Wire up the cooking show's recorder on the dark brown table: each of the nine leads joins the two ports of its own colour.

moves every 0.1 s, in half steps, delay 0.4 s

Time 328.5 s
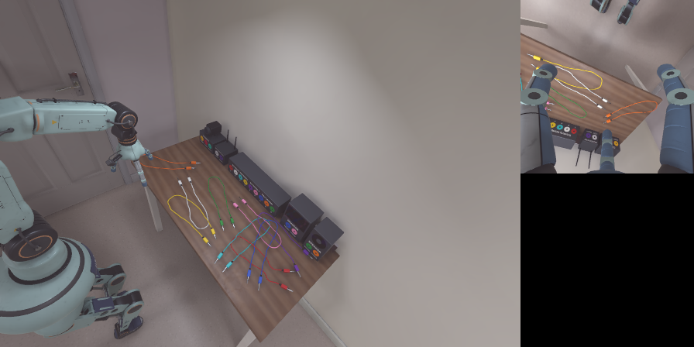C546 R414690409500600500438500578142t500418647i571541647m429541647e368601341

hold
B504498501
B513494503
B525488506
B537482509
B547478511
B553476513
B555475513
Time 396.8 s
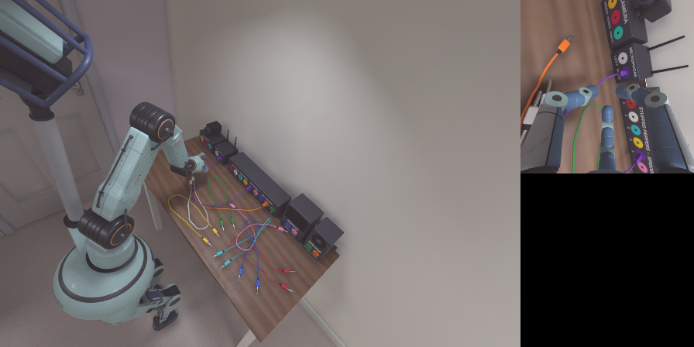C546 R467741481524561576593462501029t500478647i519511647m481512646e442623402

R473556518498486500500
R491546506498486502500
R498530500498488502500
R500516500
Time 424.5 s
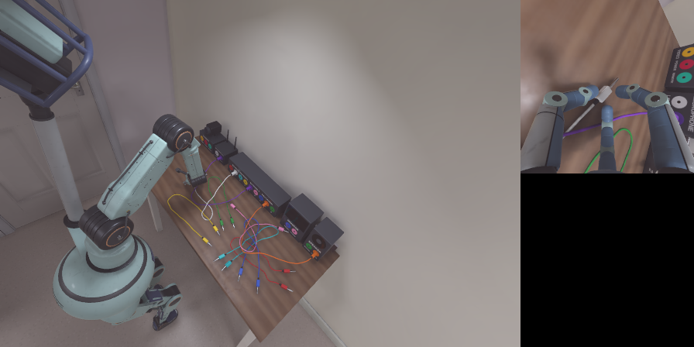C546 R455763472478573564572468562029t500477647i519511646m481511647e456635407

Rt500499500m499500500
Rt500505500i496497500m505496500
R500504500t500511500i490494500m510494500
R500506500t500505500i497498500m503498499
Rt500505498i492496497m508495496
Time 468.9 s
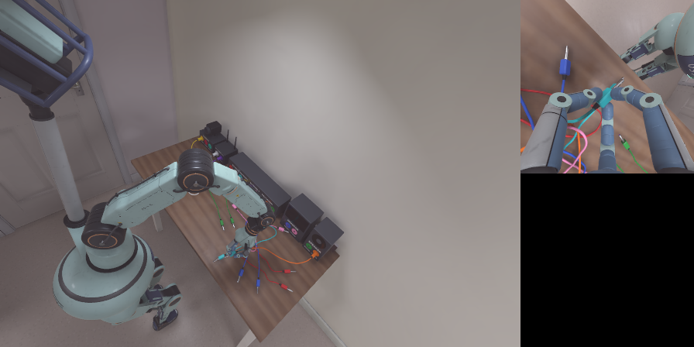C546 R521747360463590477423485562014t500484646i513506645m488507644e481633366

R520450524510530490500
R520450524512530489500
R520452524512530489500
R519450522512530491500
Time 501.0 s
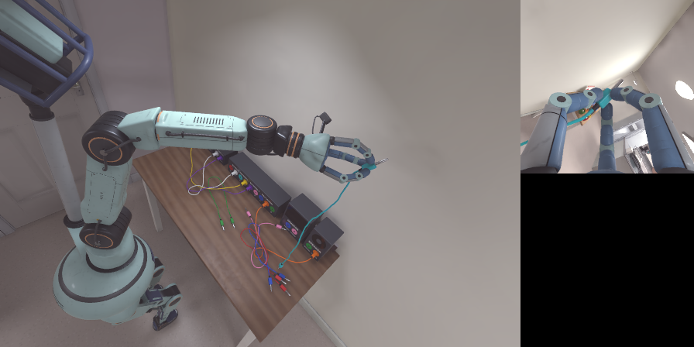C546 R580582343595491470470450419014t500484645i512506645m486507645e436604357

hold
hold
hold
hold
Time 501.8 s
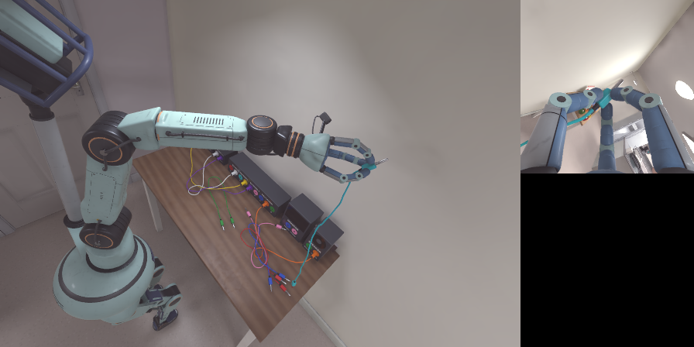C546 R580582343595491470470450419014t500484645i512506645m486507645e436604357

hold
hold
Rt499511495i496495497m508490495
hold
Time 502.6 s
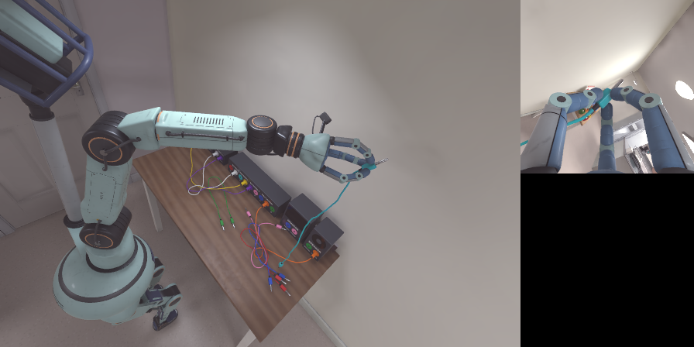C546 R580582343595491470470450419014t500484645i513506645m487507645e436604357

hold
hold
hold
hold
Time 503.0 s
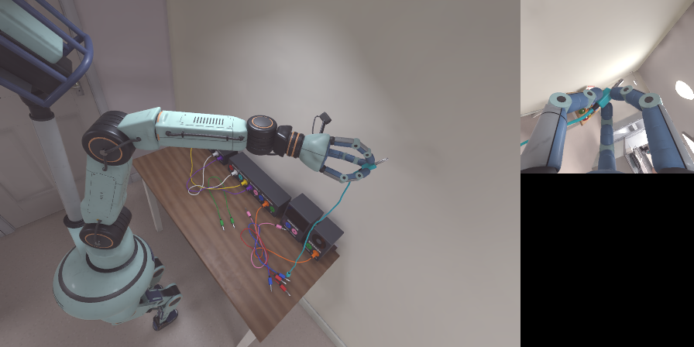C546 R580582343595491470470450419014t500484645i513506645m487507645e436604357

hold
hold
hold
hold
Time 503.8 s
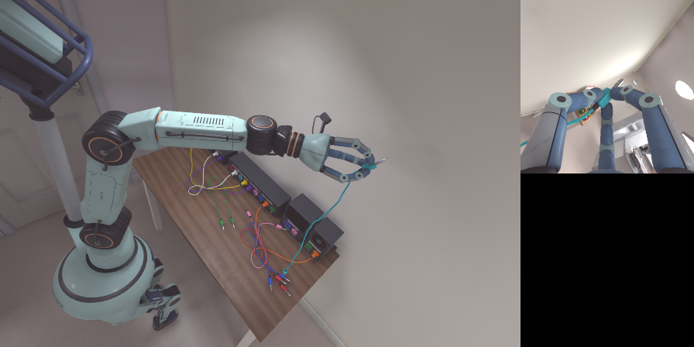C546 R580582343595491470470450419014t500484645i513506645m487507645e436604357

hold
hold
hold
hold
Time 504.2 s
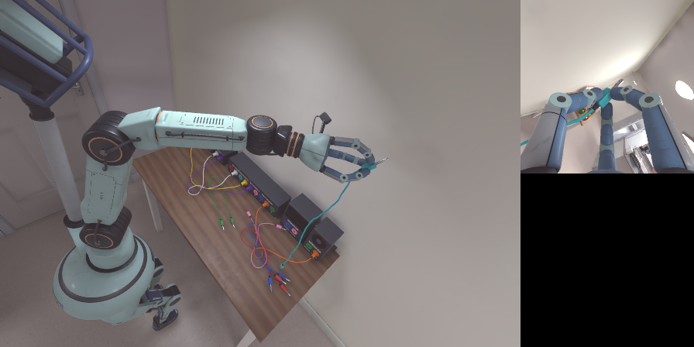C546 R580582343595491470470450419014t500484645i513506645m487507645e436604357

hold
Rt499512494i495497497m506490495
hold
hold
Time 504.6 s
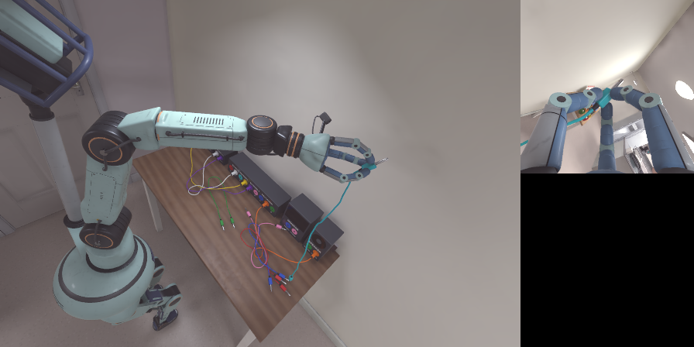C546 R580582343595491470470450419014t500484645i513506645m487507645e436604357

hold
hold
Rt499513493i494496496m507489494
hold
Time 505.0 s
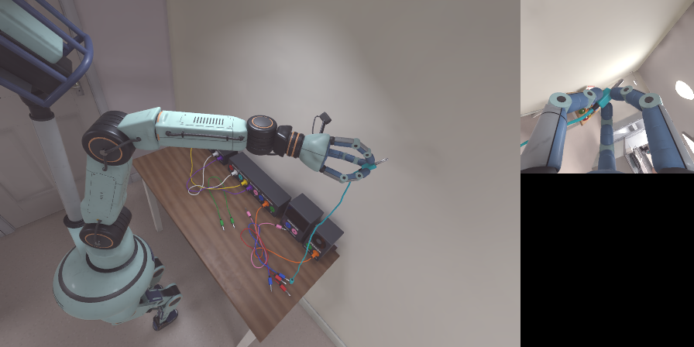C546 R580582343595491470470450419014t500484645i513506645m487507645e436604357

hold
Ri493495496m508489494
hold
hold
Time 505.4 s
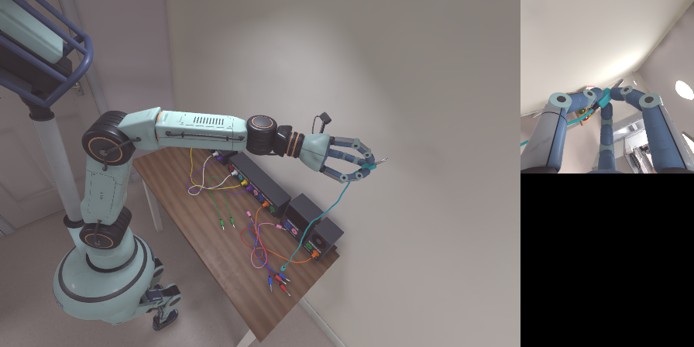C546 R580582343595491470470450419014t500484645i513506645m487507645e436604357

hold
hold
hold
hold
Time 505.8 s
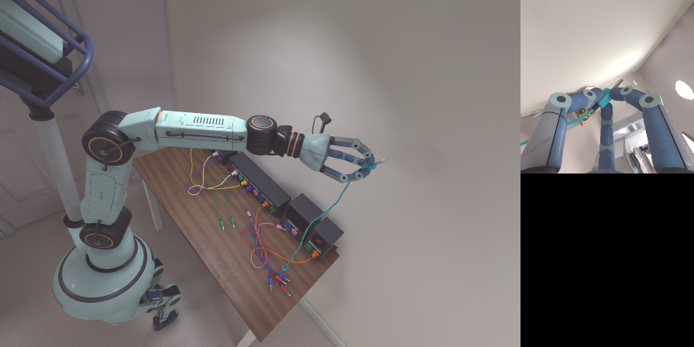C546 R580582343595491470470450419014t500484645i513506645m487507645e436604357

hold
hold
hold
hold
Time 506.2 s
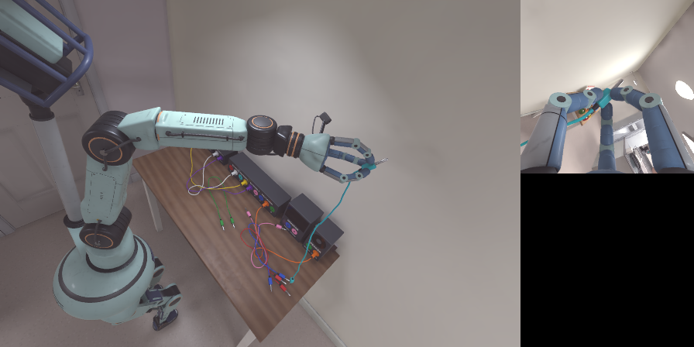C546 R580582343595491470470450419014t500484645i513506645m487507645e436604357

hold
hold
hold
hold
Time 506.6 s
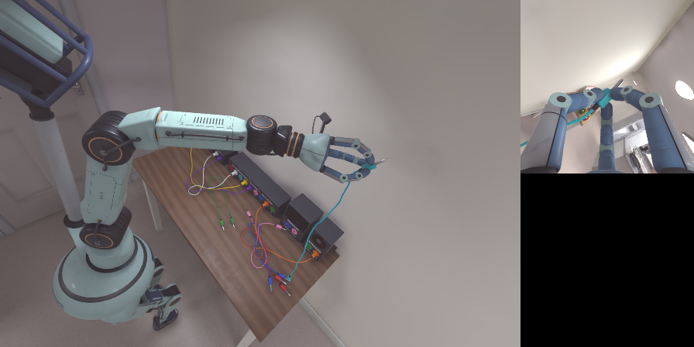C546 R580582343595491470470450419014t500484645i513506645m487507645e436604357

hold
hold
hold
hold
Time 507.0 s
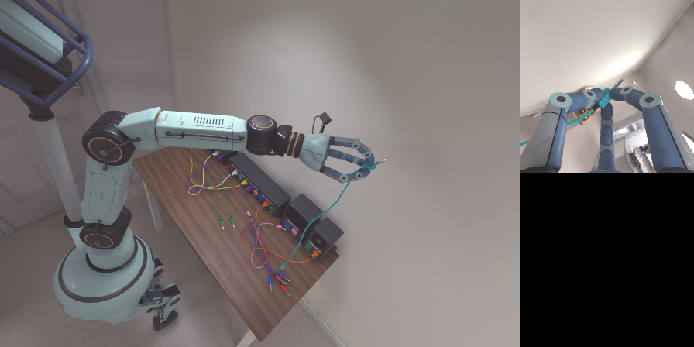C546 R580582343595491470470450419014t500484645i513506645m487507645e436604357

hold
hold
hold
hold
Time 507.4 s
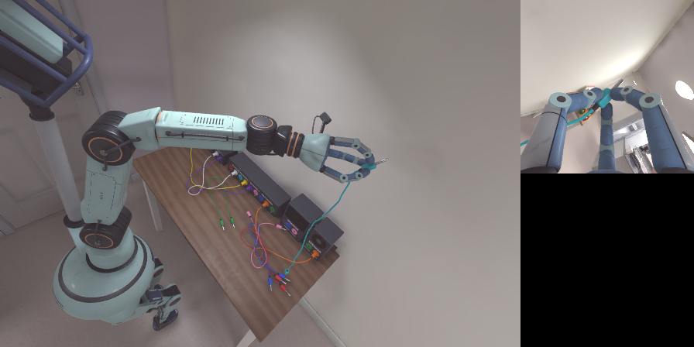C546 R580582343595491470470450419014t500484645i513506645m487507645e436604357

hold
hold
hold
hold
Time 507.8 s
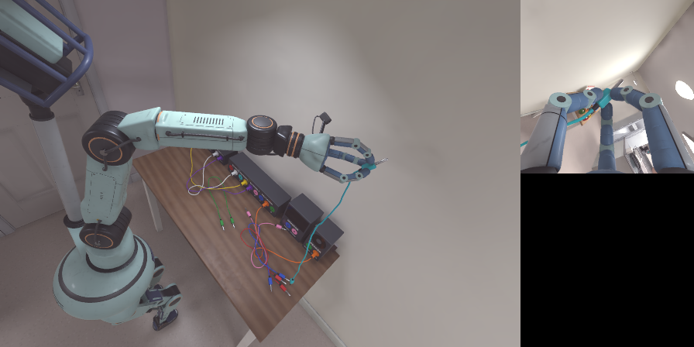C546 R580582343595491470470450419014t500484645i513506645m487507645e436604357

hold
hold
hold
hold
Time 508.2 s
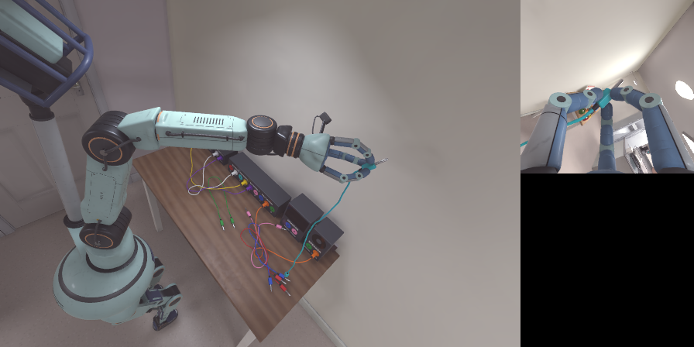C546 R580582343595491470470450419014t500484645i513506645m487507645e436604357

hold
hold
hold
hold
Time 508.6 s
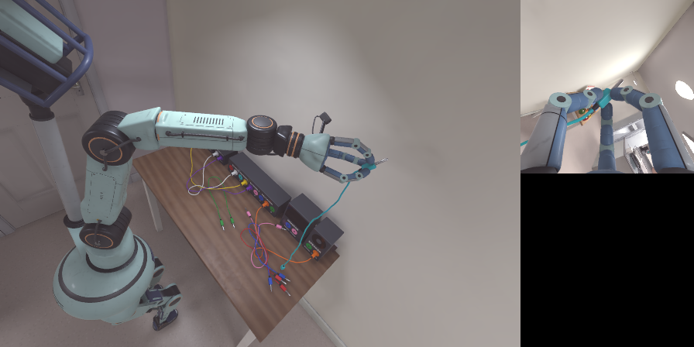C546 R580582343595491470470450419014t500484645i513506645m487507645e436604357

Rt500514493
hold
hold
hold
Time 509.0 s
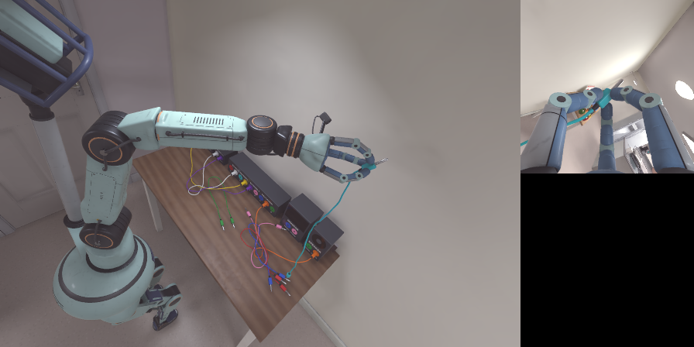C546 R580582343595491470470450419014t500484645i513506645m487507645e436604357

hold
hold
hold
hold
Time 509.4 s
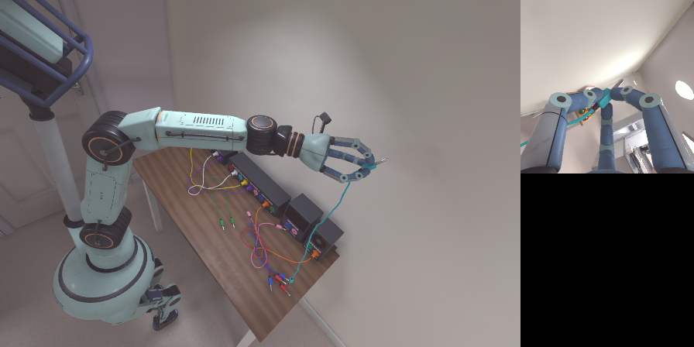C546 R580582343595491470470450419014t500484645i513506645m487507645e436604357

hold
hold
hold
R485478514
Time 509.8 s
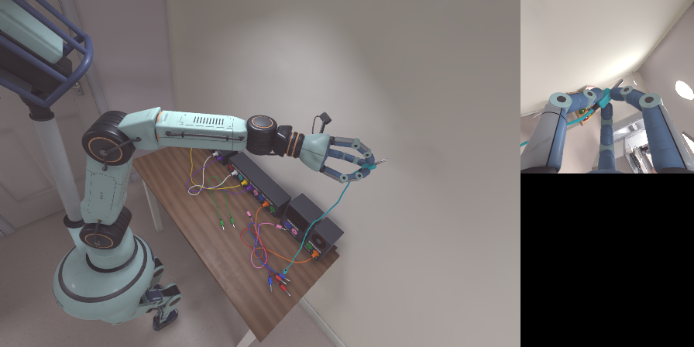C546 R580582343595491470470450419014t500484645i513506645m487507645e436604357

R469456525500500502500
R462454531501498506500
R463460529502500508500
R465464528505500511500
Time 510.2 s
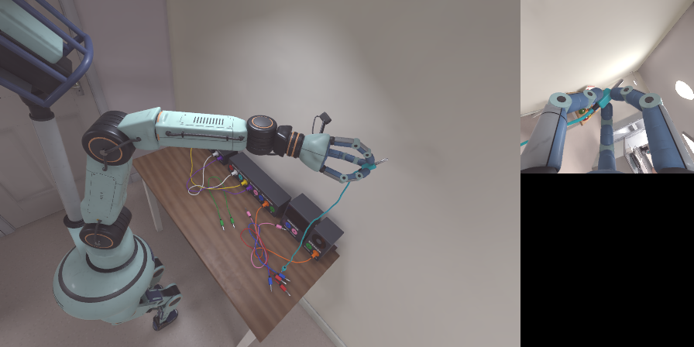C546 R580582343595491470470450419014t500484645i513506645m487507645e436604357

R466468530505500515500
R466472530506500519500
R464474533507498523500
R450480544508498525500
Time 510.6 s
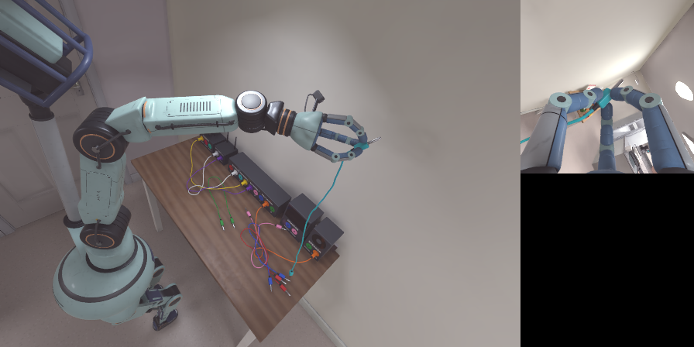C546 R572572349595496470472450418014t500484645i513506645m487507645e431603358

R436484553508498525500t499515492i491494495m509487493
R427484559507494521500t499516491i490493493m510487492
R429488559504492518500i489493493m511486492
R431494557503488514500
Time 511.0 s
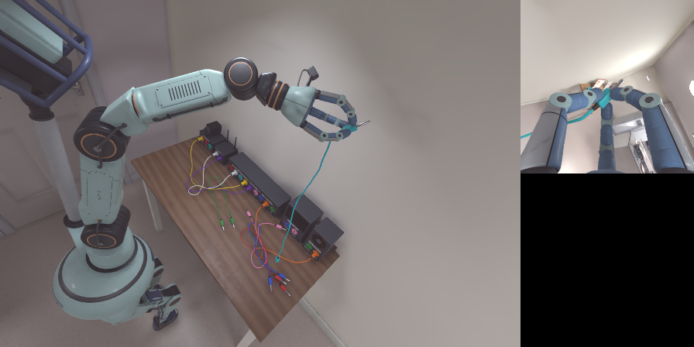C546 R564567356595511471480451415014t500484645i513506645m487507645e431603359

R429496557502482510500
R426500555501478506500
R426504555501476504500
R426506555500474502500
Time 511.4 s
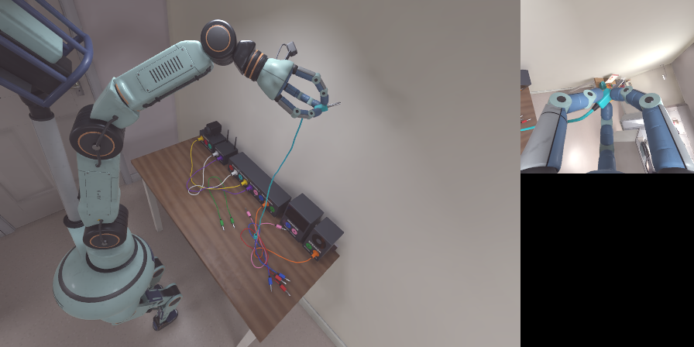C546 R548565369593527476491452413013t500485645i512506645m487507645e428602359

R428508555500474502500
R429512557502472502500
R429514557502472502500
R428514555500472500500
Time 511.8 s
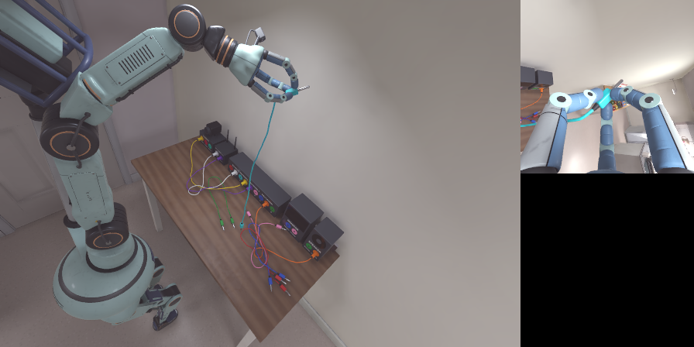C546 R532565381595530491507452413013t500485645i512506645m487507645e415600354

R427516557500472500500
R427520557500472502500
R430520555500472502500
R445522545500472500500
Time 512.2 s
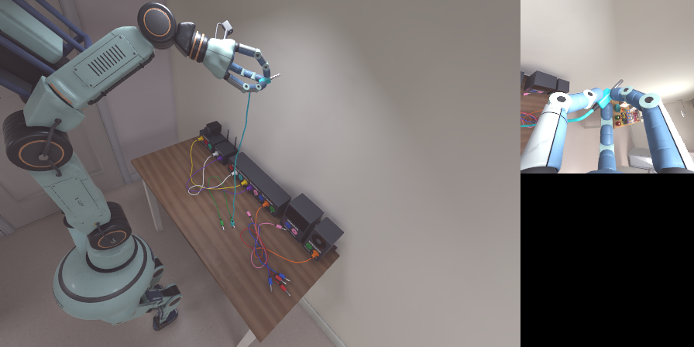C546 R518567392595530508522453415013t500485645i512506645m487507645e404600344

R456524534500474500500
R463526529500476502500
R465526528500478502500
R463526529500480500500
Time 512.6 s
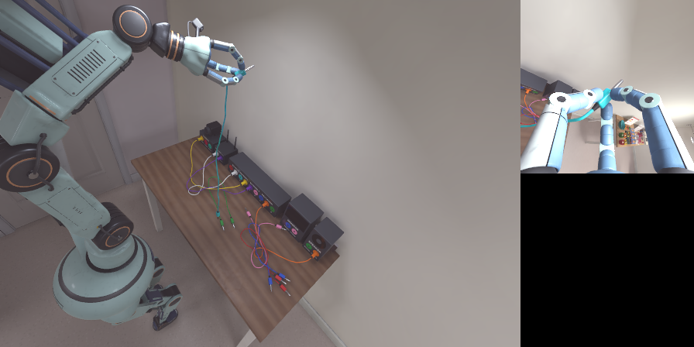C546 R501572405591530530541452422013t500485645i512506645m487507645e402602331

R465526528500484500500
R465526528500486500500
R467526526500486502500
R479516515
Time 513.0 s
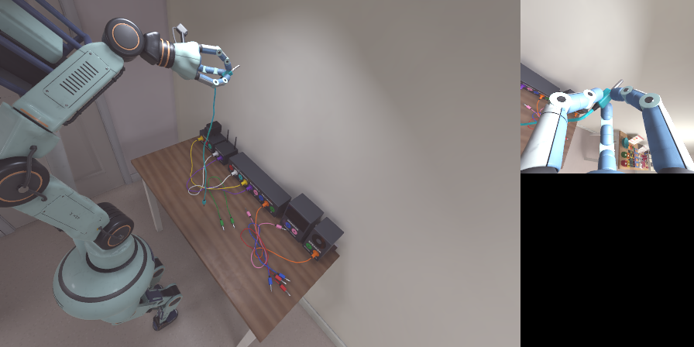C546 R493577412584530545554452431013t500485645i512506645m487507645e400604323

R491504506500496500500
hold
hold
hold
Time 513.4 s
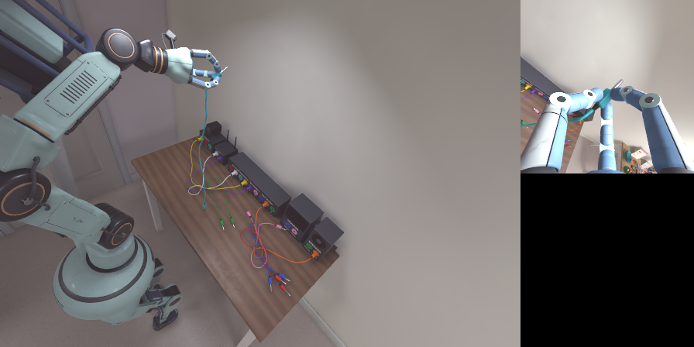C546 R485583418579530553561452436013t500485645i512506645m487507645e403606317

hold
R500534498500494500500
R497570497500488500500
R478584493500484500500
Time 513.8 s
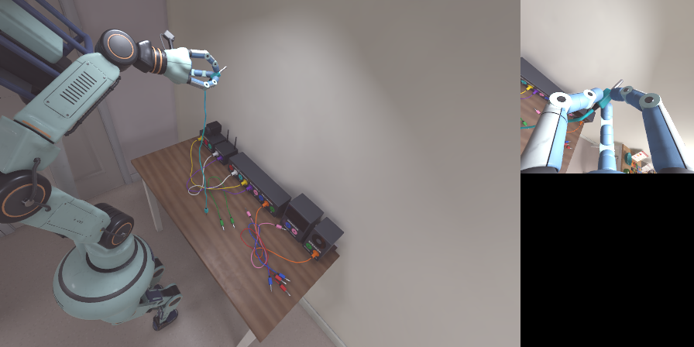C546 R485583418579530554561452437013t500485645i512506645m487507645e404606316

R457586491500480500500
R441582491500476502500
R428578490500474502500
R425574496498474502500
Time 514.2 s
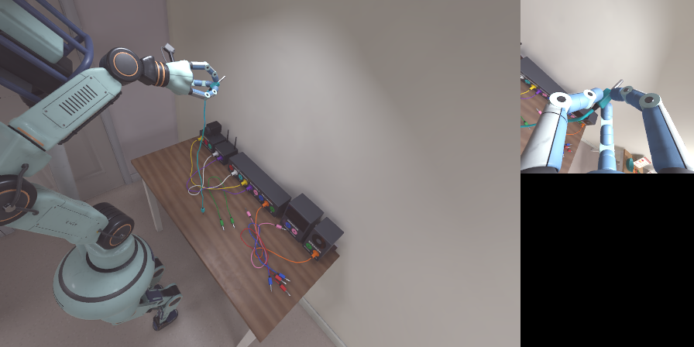C546 R484593418576529558564452440013t500485645i512506645m487507645e398608314

R425578504497472503500
R434580517495472503500
R443580527493474506500
R449580538490478508500
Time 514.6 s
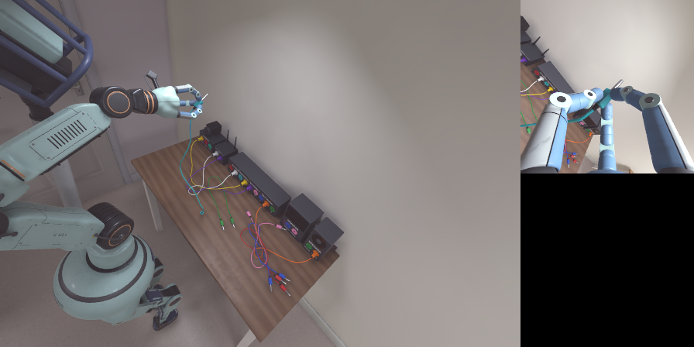C546 R470610416565529571574452452013t500485645i512506645m487507645e389615302

R453584547488480509500
R460582552486484509500
R464584557483488508500
R470582560487494507500
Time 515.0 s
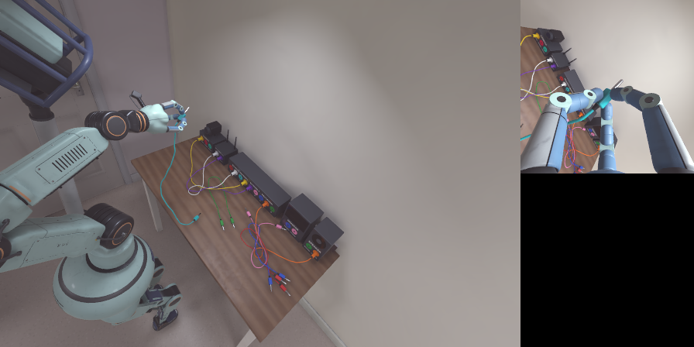C546 R457628420549533580583453469013t500485645i512506645m487507645e393621291

R475582563491500506500
R480580566493504504500
R487580569493506504500
R492580574493512504500
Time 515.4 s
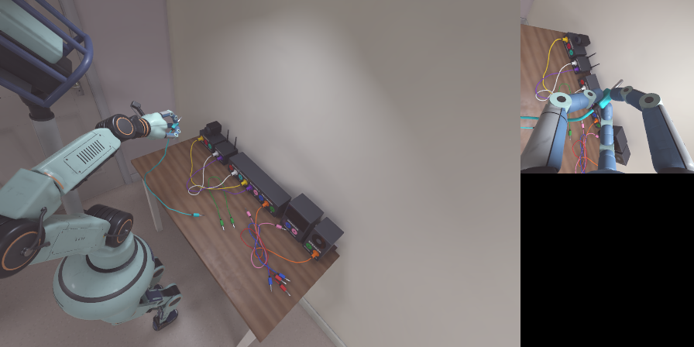C546 R448646432539545581588455483013t500485645i512506645m487507645e408617295

R496578575493516504500
R501574576493520506500t499516491m512487492
R504574573495524505500
R506572574498524502500
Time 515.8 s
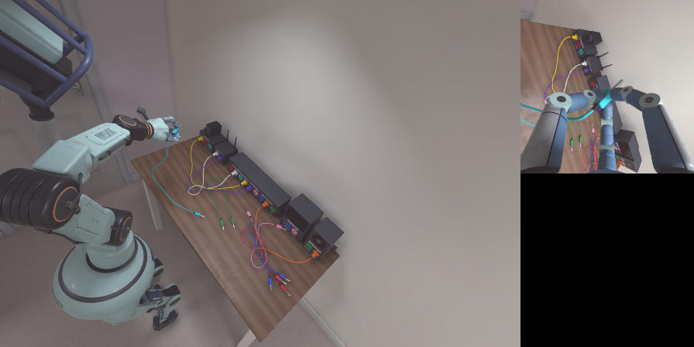C546 R444664446540551576589457483013t500485645i512506645m487507645e419607313

R509572578500524500500
R513570577500522500500
R515570575500518500500
R515572575502514500500
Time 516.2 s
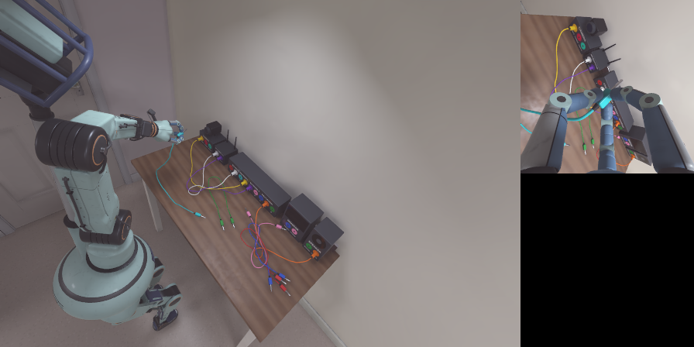C546 R445679461548556568587458473013t500485645i512506645m487507645e422601344

R515572575502510500500
R515572575
R515574575500502500500
R514576573
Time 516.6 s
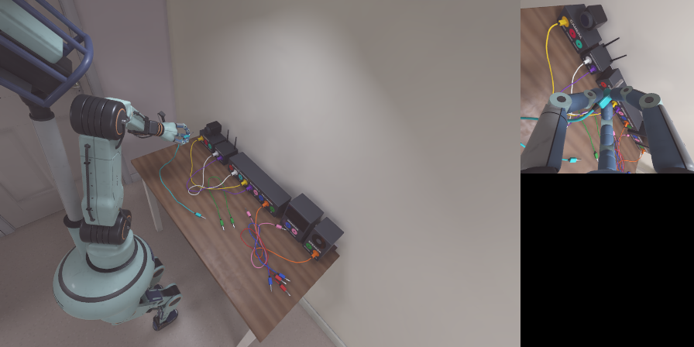C546 R447695478558557558581459459013t500485645i512506645m487507645e420604375

R512576571
R509578568
R509580566
R508582562502498500500
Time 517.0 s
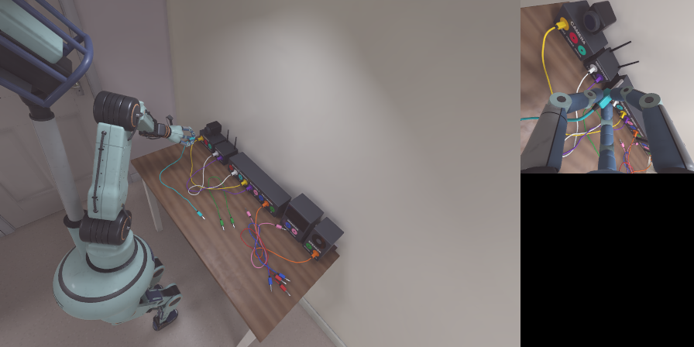C546 R450713496562556555579458455013t500485645i512506645m487507645e420615399

R507584558
R510586555
R514584552502500500500
R517572541505500497500
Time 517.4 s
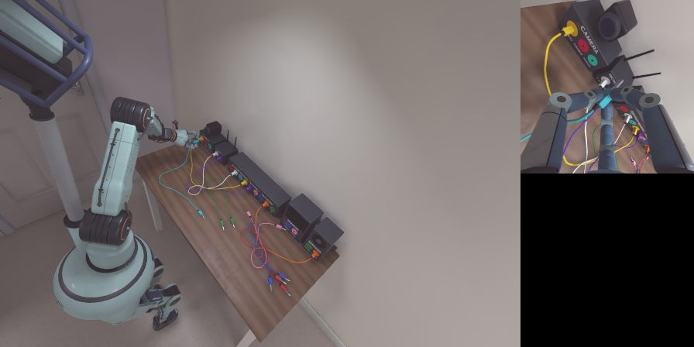C546 R452731511562556555579458455013t500485645i512506645m487507645e420630417

R518552527507498494500
R516536515508498490500
R512520508510498490500
R507510503506500492500
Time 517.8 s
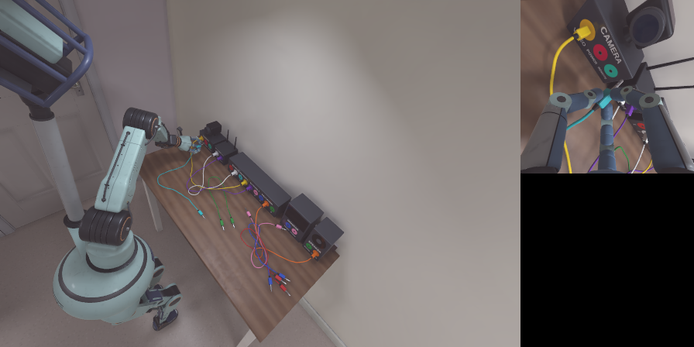C546 R454750523562555556578458454013t500485645i512506645m487507645e420648430

R502502502503500497500
hold
hold
R500488500
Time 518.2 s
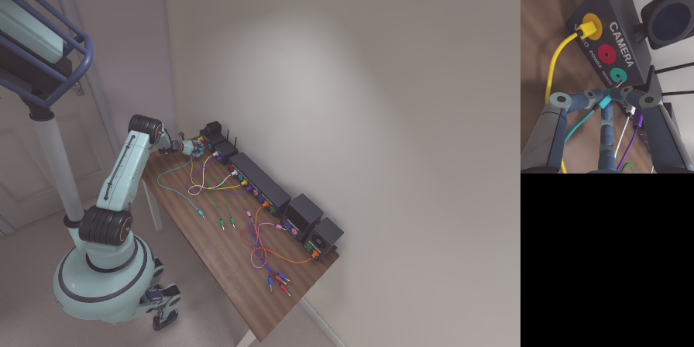C546 R457757526564549559576456453013t500485645i512506645m487507645e421659435

R498474498498500502500
R485466489
R470464476498500502500
R450476460498502502500
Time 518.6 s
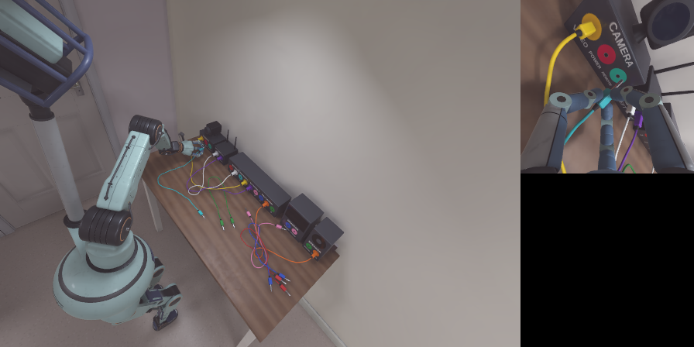C546 R457757526565547560576456452013t500485645i512506645m487507645e421660436

R433494447498502502500
R428506442
R426510443498500502500
R426516443
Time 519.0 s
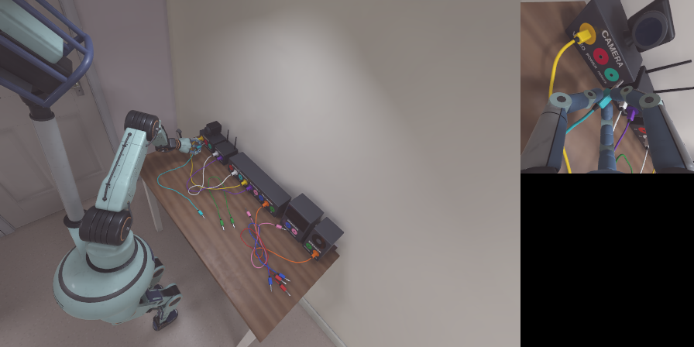C546 R452750523564549559577457452013t500485645i512506645m487507645e419653433

R430518444498502502500
R430520444498502502500
R430522446498502502500
R438532450498502502500
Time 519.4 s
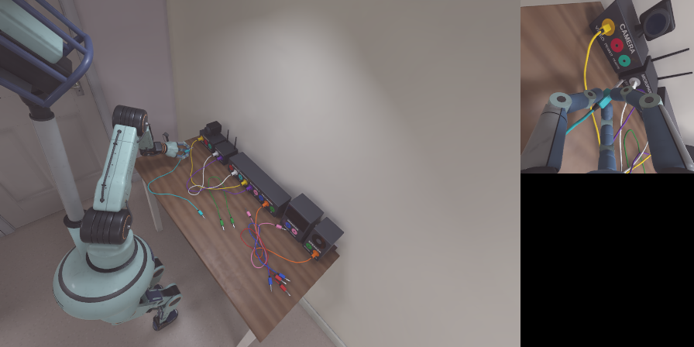C546 R437751510563550559577458453013t500485645i512506645m487507645e411647430

R450540462498500502500
R470542476498500502500
R488536490498502502500
R498526498499502504500
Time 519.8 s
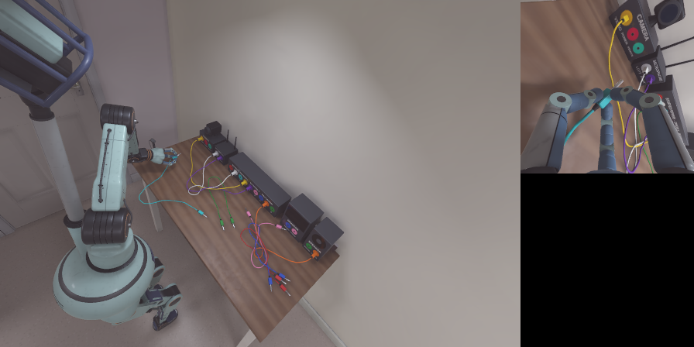C546 R421756498563552558578459452013t500485645i512506645m487507645e401646428

R500516502
R502508500
hold
R500500500
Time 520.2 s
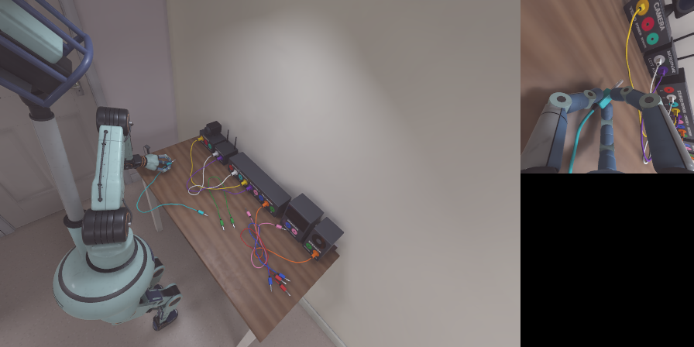C546 R416764493563553557578460452013t500485645i512506645m487507645e395651430

hold
Rt499512494i491494495m510491494
Rt500504498i497498498m503496498
R500498500t500499500i501501500m499500500
Rt500497500i503502500m497501500
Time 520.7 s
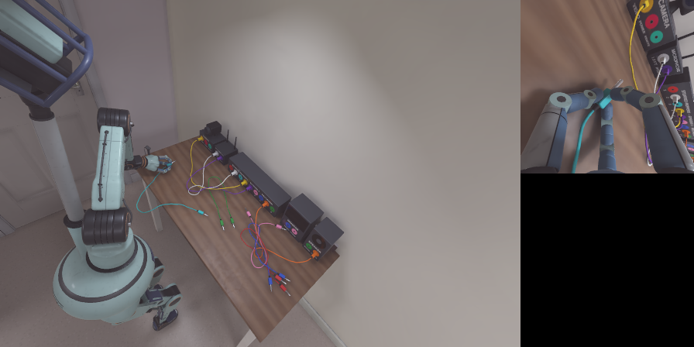C546 R416766493562554557578461452013t500485645i512506645m487507645e395652431

Rt500497500m497501500
hold
Rt500499500i502501500m498501500
Rt500498501i503502501m497501501
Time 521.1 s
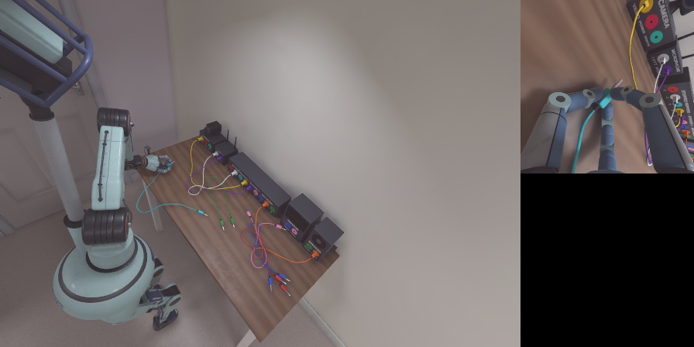C546 R416766493562554557578461452016t500483645i513506645m486508645e396652431

R500498500t500498501i503503501m497502501
R500484500498500502500t500497501i503503501
R500470498497500503500m498501501
R494468493495500505500
